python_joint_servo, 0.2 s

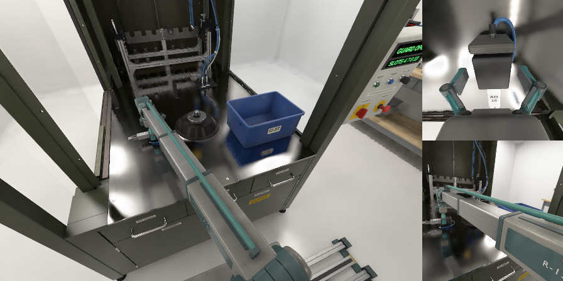R joints -13 88 240 240 0 -88 -78, 967 209 43, 0 0 -100, -100 -2 0, 96. Torso joints 606. Camera 33 143 801, 68 -24 -69, -33 -94 0
arm.servo_j([-0.225, 1.544, 0.240, 0.240, -0.003, -1.544, -1.365])
arm.gripper.move(0.096)
torso.move(0.606)

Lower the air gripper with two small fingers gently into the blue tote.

arm.servo_j([-0.225, 1.541, 0.240, 0.240, -0.003, -1.539, -1.365])
